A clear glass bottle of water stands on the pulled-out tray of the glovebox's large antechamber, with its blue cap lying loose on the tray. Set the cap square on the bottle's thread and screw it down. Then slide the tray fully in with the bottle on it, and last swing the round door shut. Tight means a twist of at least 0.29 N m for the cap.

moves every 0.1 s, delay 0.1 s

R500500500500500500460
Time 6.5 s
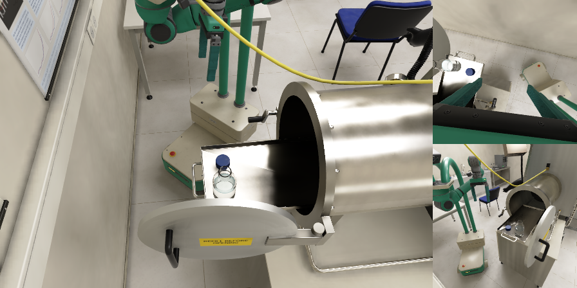C555 R488661437489598482477515596128e544637519

R497500500500502502460
R492501501499504506460
R482502503498508512481
R471502505498514519500
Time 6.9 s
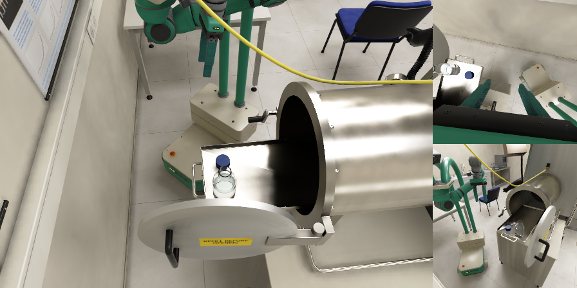C555 R484661438479596482481514597070e546643519

R461502506496520526500
R455500508494524531500e508572479
R451498510491526533500e503580474
R449497509489527533500e495586466
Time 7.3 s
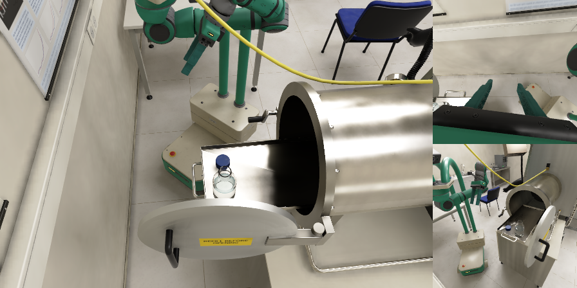C555 R466661441437577488507522597070e549671510

R448495510487528533500e486589459
R448493510484528534500e475589454
R450490510482528534500e465586450
R452489510480527533500e455579447
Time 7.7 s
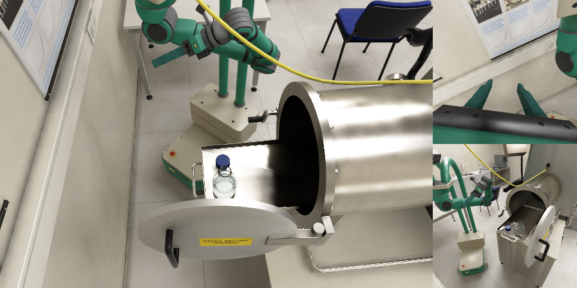C555 R444658445407537507527552581070e540708491

R454488511479526531500e448568446
R457486511478525530500e444556447
R463486510479524527500e445541449
R469487510481523524500e449528452
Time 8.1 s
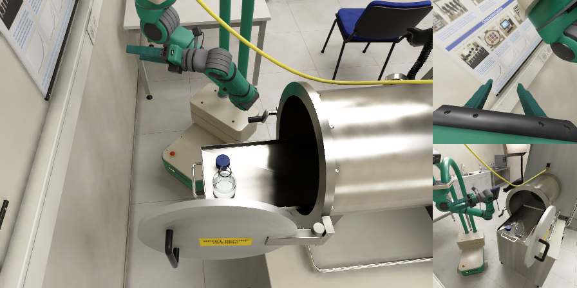C555 R426653449407503536522585548070e518732468

R476487510484522521500e455516456
R482488509487521518500e460507460
R488489508490521515500e465501463
R494491508492521512500
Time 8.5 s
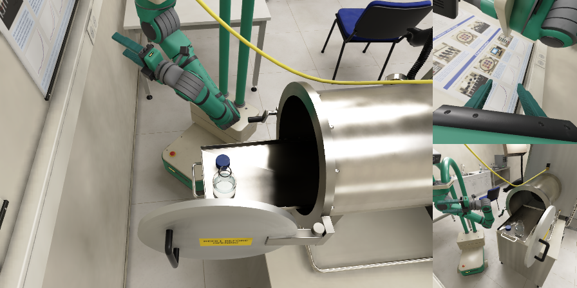C555 R417648453424490565508597524070e501736450

R499492508495521509500
R502493507497521507500
R506494506500521505500
R510495506502522502500e480493480
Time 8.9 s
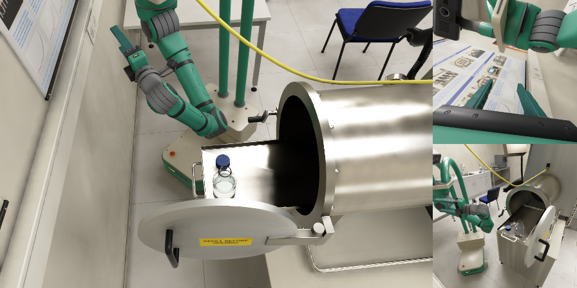C555 R418645456449487585503598517070e489734438

R513496504503522499500e484492483
R516497503503522497500e484493485
R520498502504523494500e487495489
R523500501505523491500e491495492
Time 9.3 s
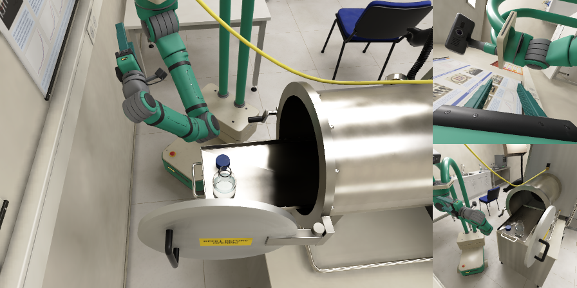C555 R425643457479484596514597520070e482731432

R526502499504524487500e495495494
R528504497502525483500e499494495
R532507494500525479500e505491496
R537510491497526475500e512489498
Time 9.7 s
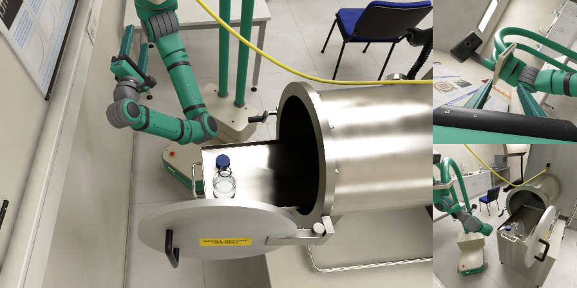C555 R437645456509481598543589514070e482728430

R537511490494524475500e516486498
R531511488491520477500e508491498
R527511487489517479500e481512499
R524512486487515481500e449533501
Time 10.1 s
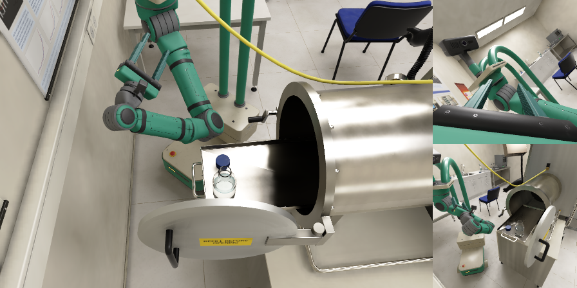C555 R451650451532484593572568487070e484727430

R523513486486513482500e433538502
R523513487485511483500e431531503
R522513486484510483500e434522502
R522514485483509484500e436513501
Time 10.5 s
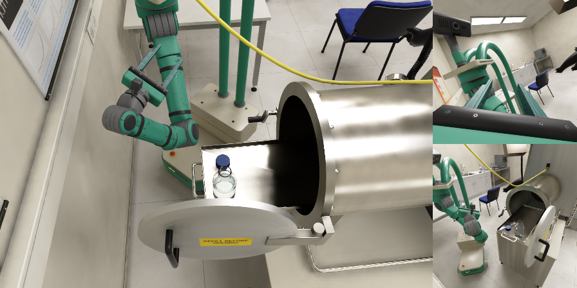C555 R461655446544494590583542462070e457739430

R522515484481509484500e439506499
R523516482478508484500e439497497
R523517480476506484500e442490495
R524519477472504484500e443481492
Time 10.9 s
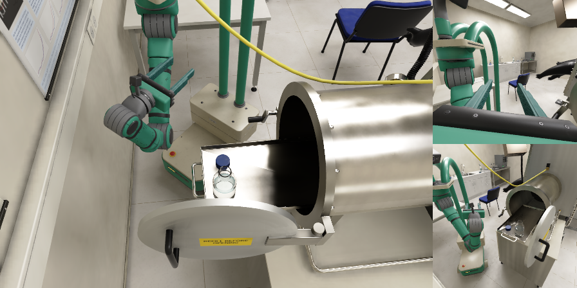C555 R471662438553509585584506447070e432739428

R525521475469502484500e447474489
R524523472466500486500e452466487
R525524469463497487500e459461485
R525525466460493489500e465453483
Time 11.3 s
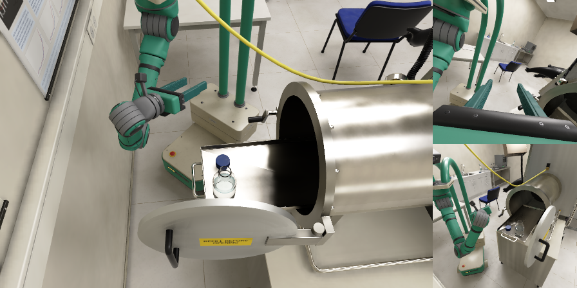C555 R482672427556536574582462456070e413725422

R525526463458490491500e473450482
R523527460457485494500e480446481
R522527459457482498500e484442482
R520526458459478502500e486435483
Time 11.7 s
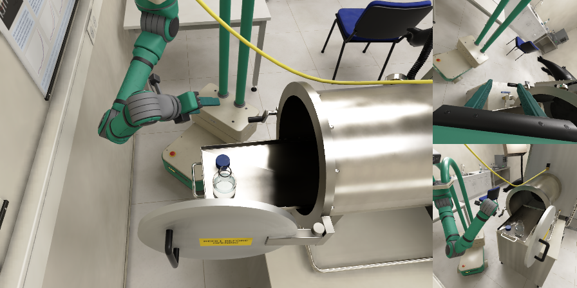C555 R492683410547570553581441506070e405703414

R518525457461475505500e489428486
R516524456463473509500e495421488
R514523456466471513500e503418491
R512520460471472515500e512420494
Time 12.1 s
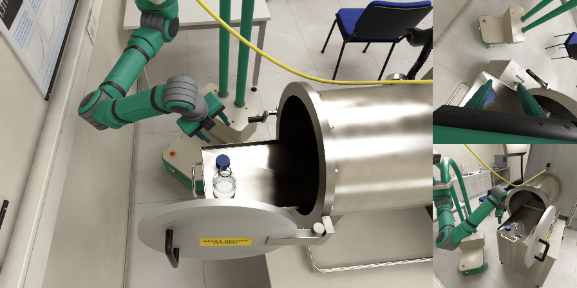C555 R499694392522595523571468563070e404671408

R510516464477476515500e517428498
R506511474484483511500e515445501
R504507484490489507500e511469501
R502503492495495504500
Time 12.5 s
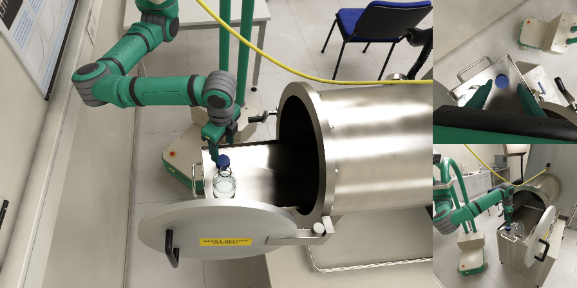C555 R502699381501600502553497585070e410649408

R501501497498498502500
R500500499
hold
hold
hold
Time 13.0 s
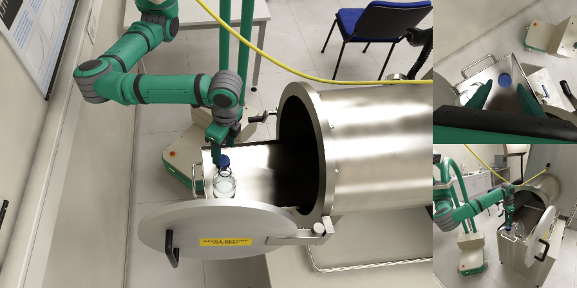C555 R502699380500600500551500586070e411648408

R500502500500502500500
R500504500500505500500
R500506500500510500500
R500509500500514500500
R500515500500515500500
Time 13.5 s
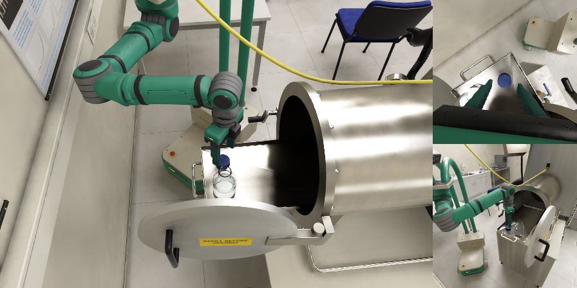C555 R502701380500600500560500580070e411648407

R500520500500513499500
R500522500500508499500
R499520500500503500500
R500514500
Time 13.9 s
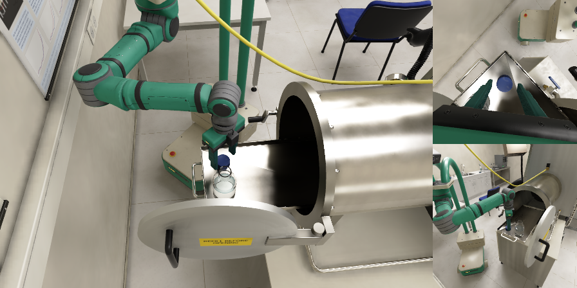C555 R502709380500600500572500570070e410653407

R500509500
hold
R500501500
R499500500
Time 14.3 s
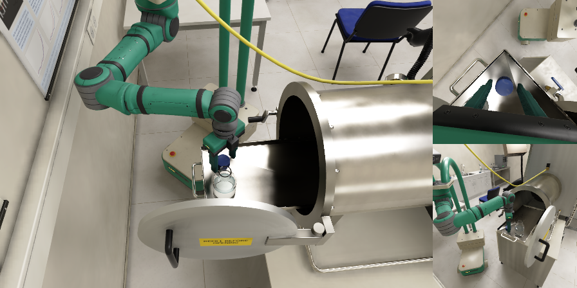C555 R502713380500600500572500570070e410654407

hold
R500500500500500500460
R501500500500500500460
R501500500500500500460
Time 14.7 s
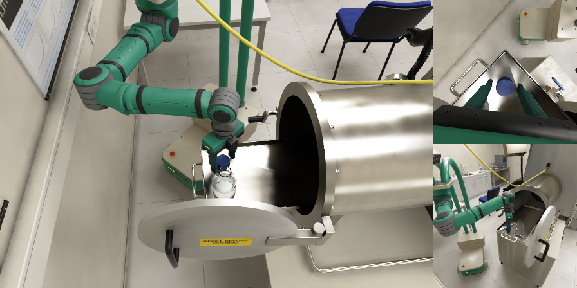C555 R502713380500600500572500570053e410654407

R500499500500500500490
R500498500500500500490
R500494500499500499490
R500488500
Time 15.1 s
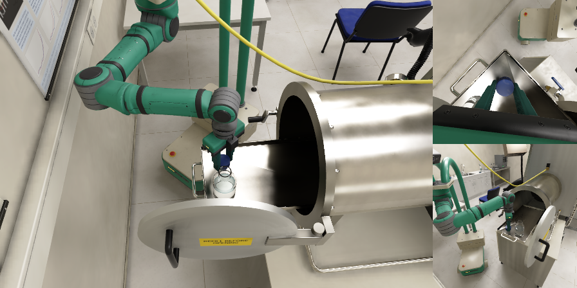C555 R502712380500600500572500570046e409653407

R501475500499500498500
R502464500498500497500
R501456499497500496500
R502454498497500496500
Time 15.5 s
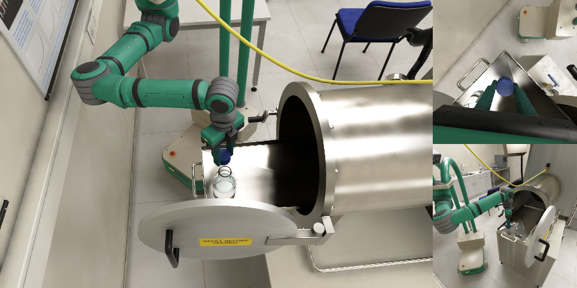C555 R502701380504600497572499569046e408647409

R504453494496500495500
R506457488496499494500
R509465478495499492500
R515473471493500491500
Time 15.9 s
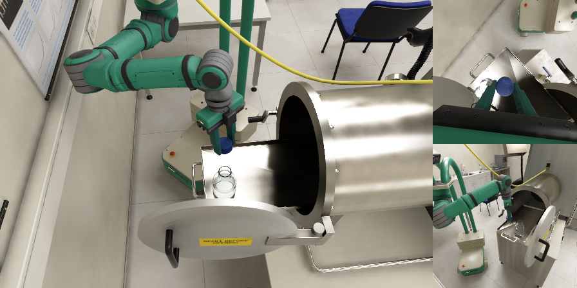C555 R504682376512599492571497570046e408640411

R513484465493501492500
R511492466494500493500
R506498474496500495500
R504500484497501496500
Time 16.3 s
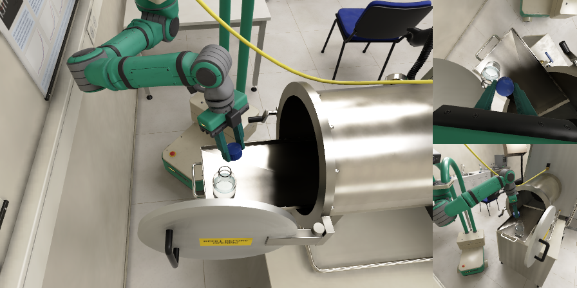C555 R510675363523596484571495571046e410641410

R502501493
hold
R501500500
hold
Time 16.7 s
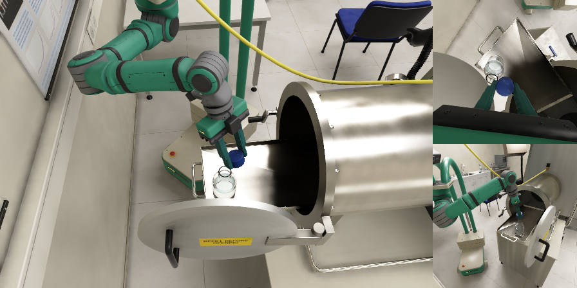C555 R511676360525595482571494570046e410641409

hold
hold
R497500499
R493500497
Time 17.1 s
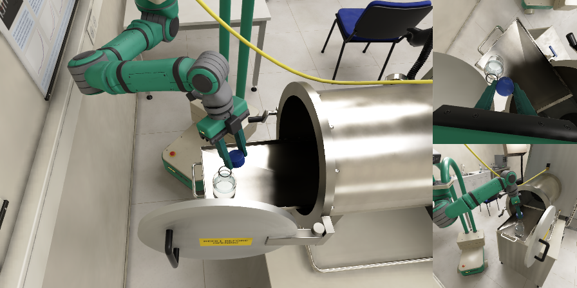C555 R511676359525595482571494570046e410641410

R488500494
R484501493
R482501492
R483501492
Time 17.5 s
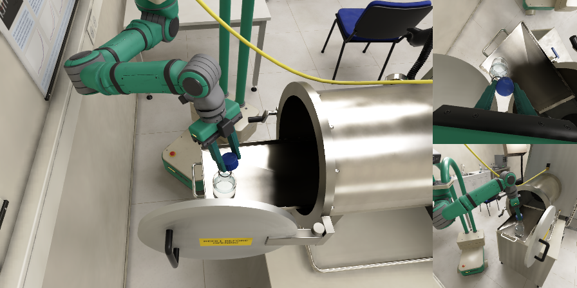C555 R504676357525595483571494570046e406642411

R489503494
R495505497
R501505497
R504503497
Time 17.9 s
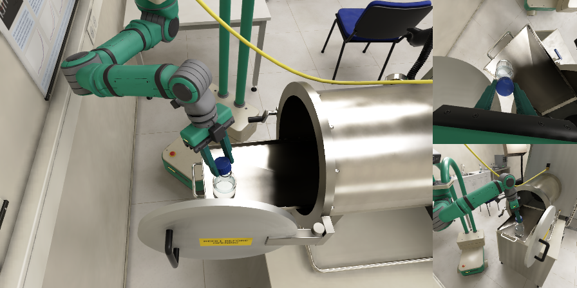C555 R502678355525595483571494570046e404644411

R505502496
R505501496500500501500
R504502497504500505500
R503503499507500510500
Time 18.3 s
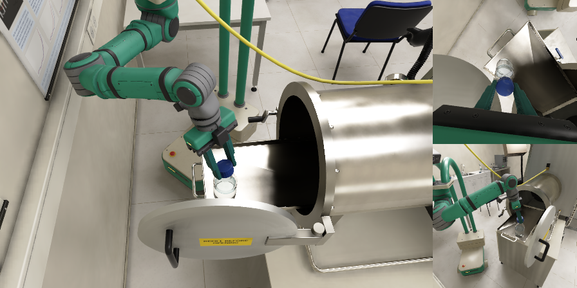C555 R504679353522596485571495570046e409643409

R501504499509500513500
R501505500509500513500
R501507500508500511500
R500508501505500509500
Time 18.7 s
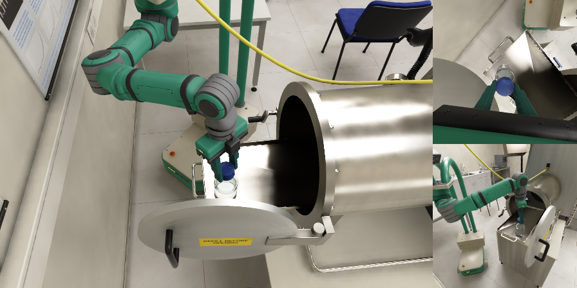C555 R504681353505600497572498570046e424638407

R499508500503500505500
R500506500501499502500
R501504500
hold
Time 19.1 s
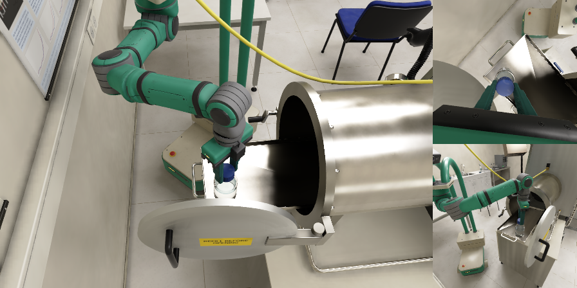C555 R504683353500600500571500570046e428638406

hold
R501504501
R499504500
R499504499
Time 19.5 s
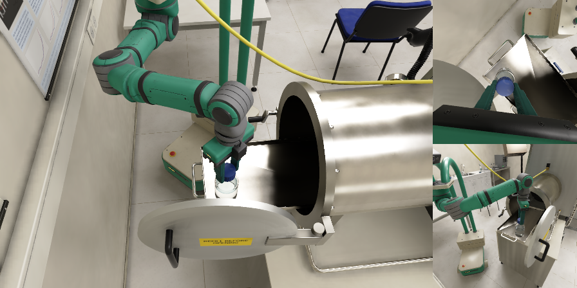C555 R505683353500600500571500570046e428638407

R495504494500502500500
R491504488500504500500
R487504482500505500500
R486504479500506500500
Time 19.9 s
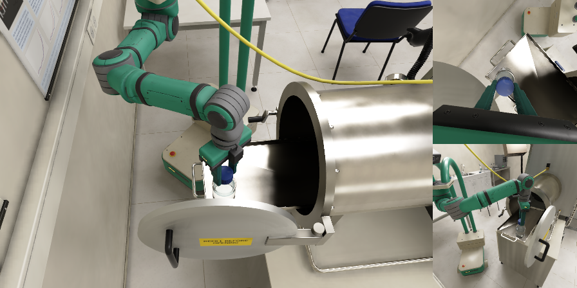C555 R501683349500600500574500567046e428638407

R489504483
R494504490499504500500
R498507495499509500500
R499509497500516500500
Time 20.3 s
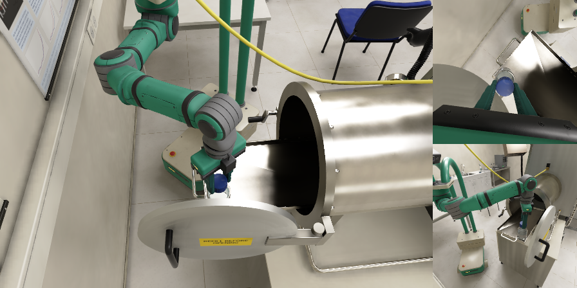C555 R499683344500600500580500560046e429638406

R499510498500522500500
R499510498500528500500
R499510498500539500500
R499510498500550500500
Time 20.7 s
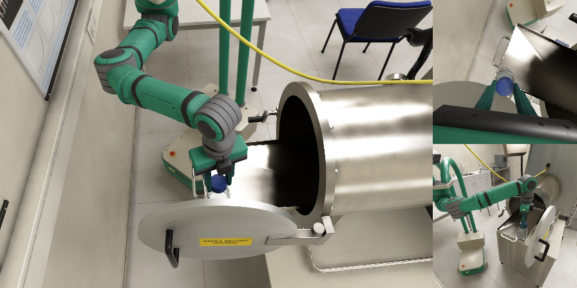C555 R499683344500600500598500522046e429637407

R499510498500554500500
R500510499500555500500
R500510499500555500500e497504499
R500510498500555500500
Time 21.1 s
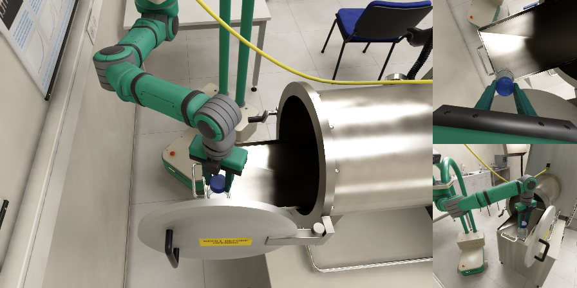C555 R498683344500600500584500446046e429636407

R500510498500555500500
R500510498500555500500
R500510499500555500500
R500510499500555500500
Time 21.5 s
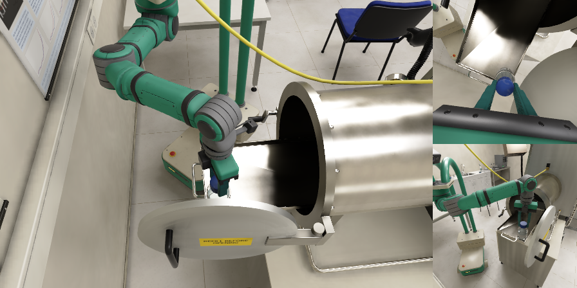C555 R498683344500600500520500402046e429634408

R500510499500555500500
R500510499500555500500
R500511499500555500500
R500511498500555500500
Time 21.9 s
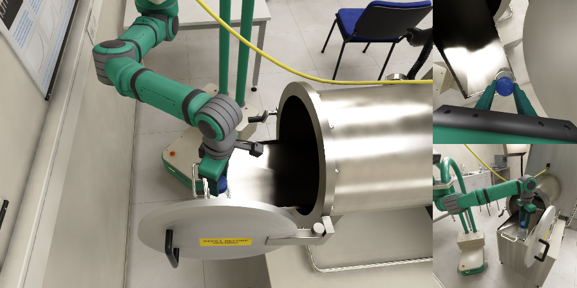C555 R499683344500600500444500417046e429631409

R499511498500555500500
R499511498500555500500
R499511499500556500500
R499511499500556500500
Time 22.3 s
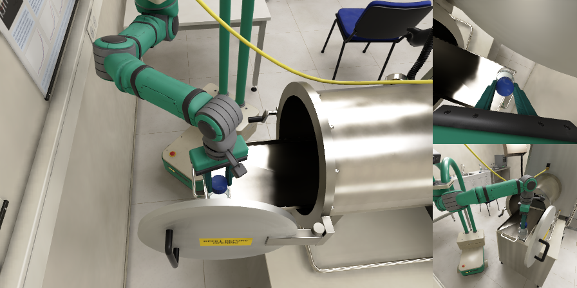C555 R499683344500600500401500483046e429629410

R499511499500555500500
R498511499500555500500
R498511498500555500500
R498511498500555500500
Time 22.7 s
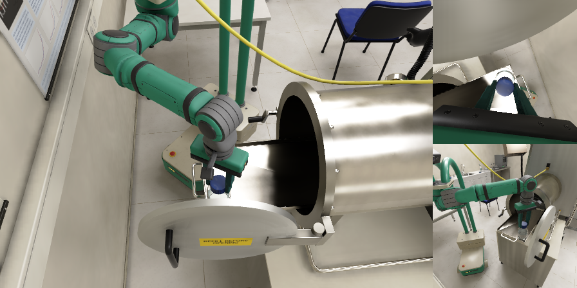C555 R499683344500600500419500559046e430625411

R498511498500555500500
R498511499500555500500
R498511498500555500500
R498511498500553500500
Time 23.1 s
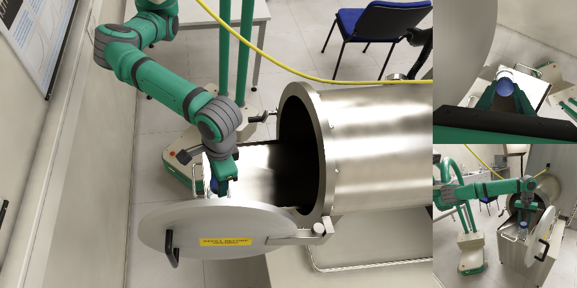C555 R499684344500600500486500599046e431622413

R497511498500545500500
R497511498500534500500
R497511499500519500500
hold
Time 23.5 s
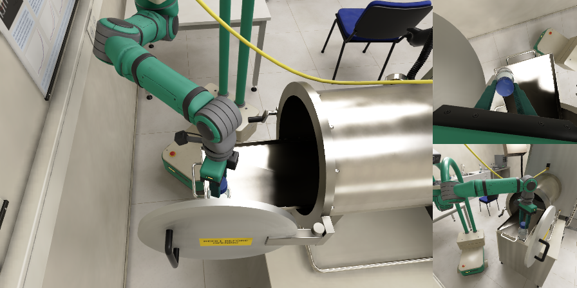C555 R499684344501600500534500594046e432619414

hold
R498505499500500501517
R499501500e498504498
R500497501e496505498
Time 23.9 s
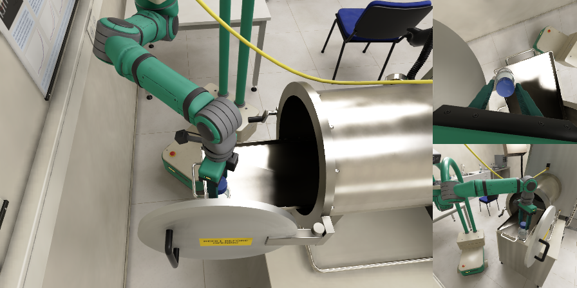C555 R499684344500600500535500594063e432620413

R499494500e497504498
R500491500500493500500
R501487500500485500500
R500486500500481500500
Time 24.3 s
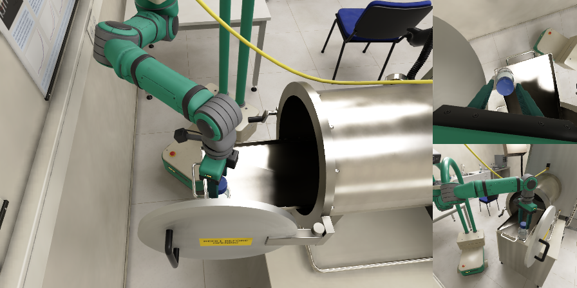C555 R498680344500600500525500597063e432621413

R500488500500482500500
R500493500500489500500
R500497500
hold
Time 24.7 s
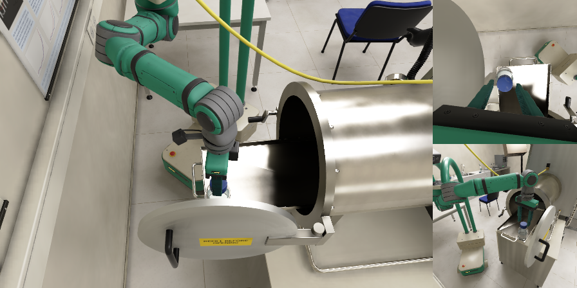C555 R498677344500600500508500600063e432620413

hold
R500500500500489500462
R500500500500475500500
R499500500500462500500
R499499500500453500500
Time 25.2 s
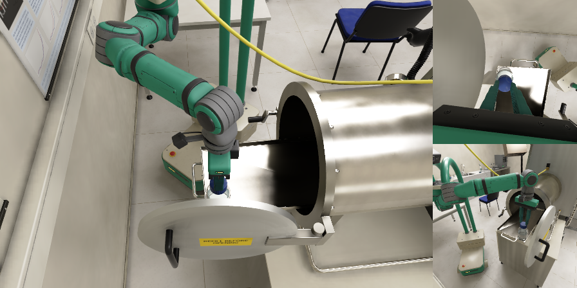C555 R499677344500600500484500599025e432622412

R499500500500449500500
R500500500500449500500
R500500500500449500500
R500499500500448500500
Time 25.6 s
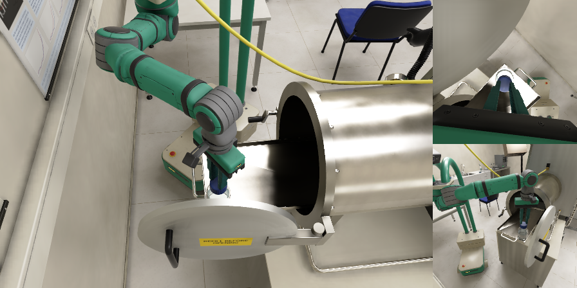C555 R498677344500600500422500562025e431625411

R500500500500448500500
R500500500500448500500
R500500500500448500500
R500500500500448500500
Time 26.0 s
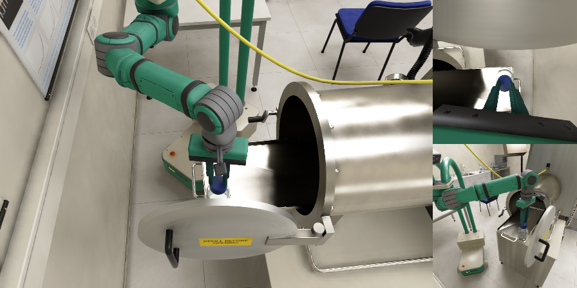C555 R498677344500600500401500490025e431628410

R500500500500448500500
R500500500500448500500
R499499500500448500500
R499499500500449500500
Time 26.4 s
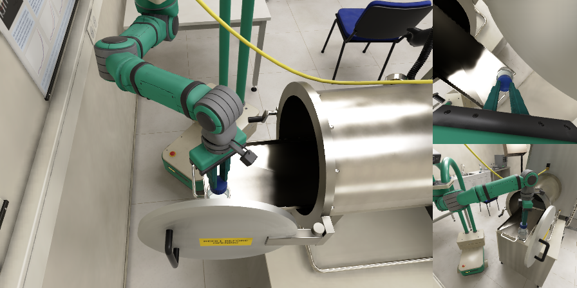C555 R498677344500600500435500424025e430630409

R500500500500449500500
R500500500500450500500
R500500500501457500500
R500500500500468500500
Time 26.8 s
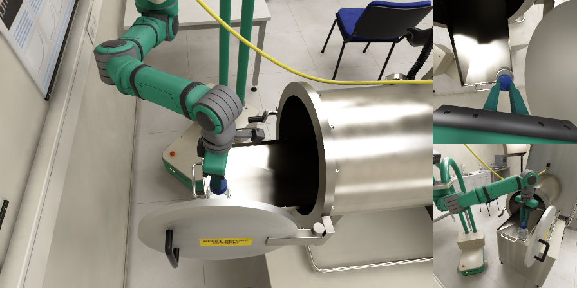C555 R498677344500600500503500400025e430632408

R500504500500483500500
R499507500
R500511500500507500500
R500512500500516500500
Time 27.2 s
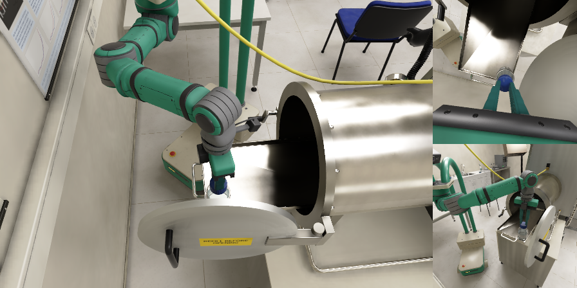C555 R498678344500600500524500403025e430633408

R500513500501523500500
R500514499500528500500
R499514499500537500500
R499514499501545500500
